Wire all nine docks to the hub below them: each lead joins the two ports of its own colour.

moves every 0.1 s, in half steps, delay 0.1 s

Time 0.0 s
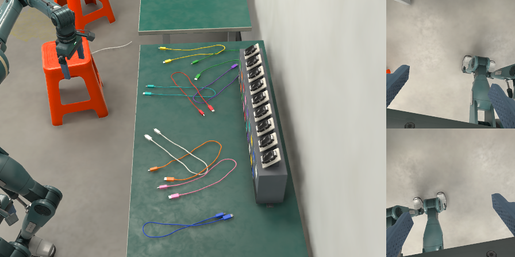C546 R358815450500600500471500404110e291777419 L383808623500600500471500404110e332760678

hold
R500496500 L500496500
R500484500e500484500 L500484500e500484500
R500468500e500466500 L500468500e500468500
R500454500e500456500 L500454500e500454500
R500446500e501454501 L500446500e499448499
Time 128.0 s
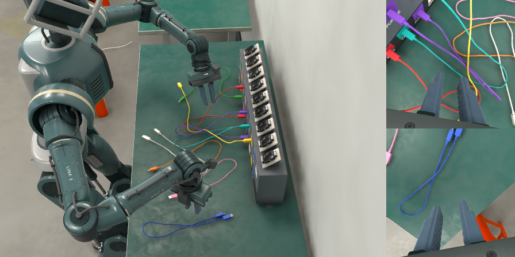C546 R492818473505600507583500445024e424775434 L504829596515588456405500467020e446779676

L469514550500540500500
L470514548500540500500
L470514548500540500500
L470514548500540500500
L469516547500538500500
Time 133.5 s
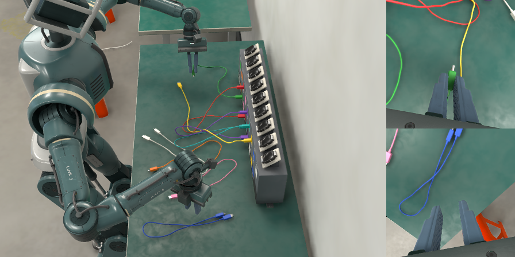C546 R492818473505600507583500445024e424774434 L492830642504588453400500490009e420768693

L518486510500470500500
L519484515501466499500
L521484516501464499500
L522482514500462500500
L524482516500460500500
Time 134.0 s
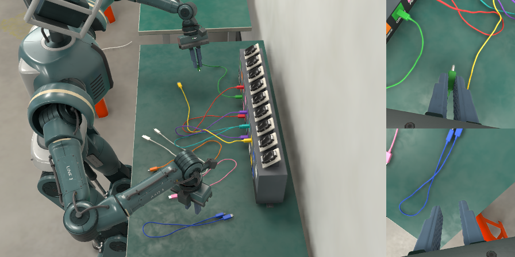C546 R492818473505600507583500445024e424774434 L497826646518588457408500461009e417766694

L522482514500460500500
L521484516500462500500
L518486513500468500500
L516486512500472500500
L516486512500470500500
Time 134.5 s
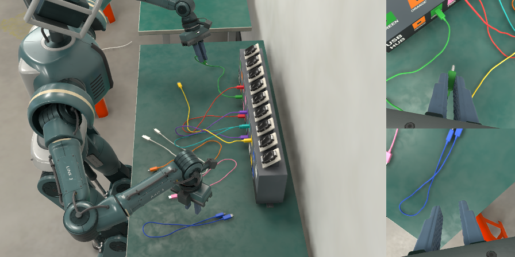C546 R492818473505600507583500445024e424774434 L503822649531588465426500433009e416765695

L519484515500464500500
L521484516500462500500
L522482514500460500500
L522482514500460500500e508492500
L521482516501460499500
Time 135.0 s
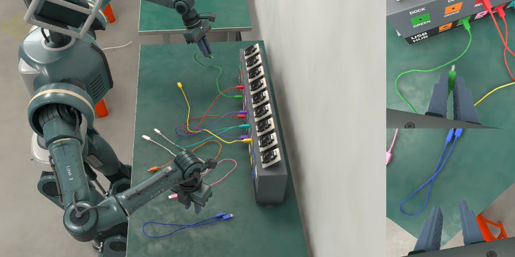C546 R492818473505600507583500445024e424775434 L508818653541588477451500413009e417764695

L522482517500460500500
L521482516500460500500
L522482517500460500500
L523488513500460500500
L526512501500464500500
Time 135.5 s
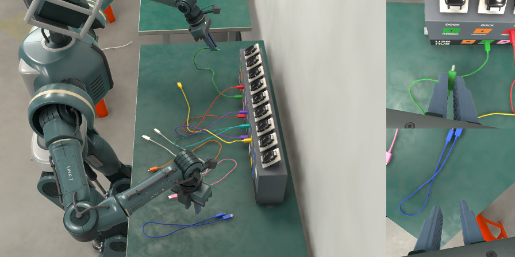C546 R492818473505600507583500445024e424775434 L514813657546588493485500401009e421764694

L529542488500472500500
L531570480500484500500
L531582477
L526572483
L519548493
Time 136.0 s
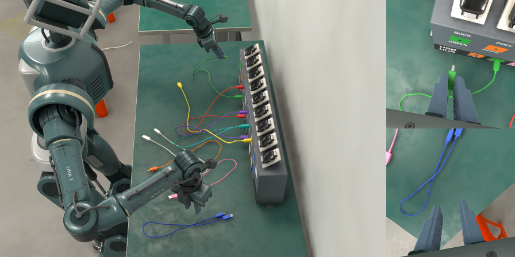C546 R492818473505600507583500445024e424775434 L521828654547588501502500400009e431772689

L511522499
hold
hold
hold
hold
L510498501
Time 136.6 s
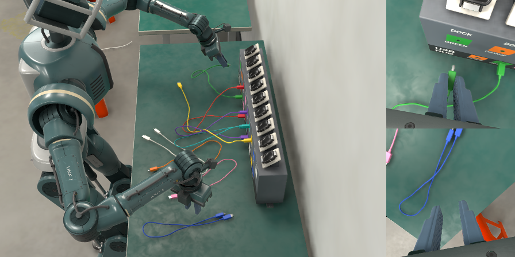C546 R492818473505600507583500445024e424775434 L523832653547588501502500400009e432773688

L524498500
L535498499
L538498502
L531498501
L521500500499502499500
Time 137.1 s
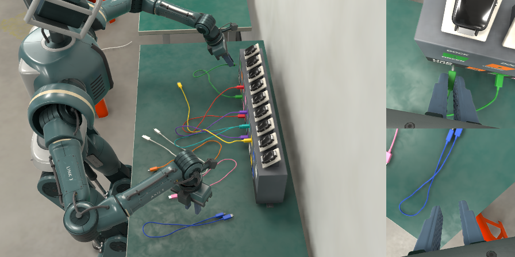C546 R492818473505600507583500445024e424775434 L531832654547588501502500400009e438775684

L518500500
L518500500500500497500
L520500499
L525500499500500494500
L530500500501500493500
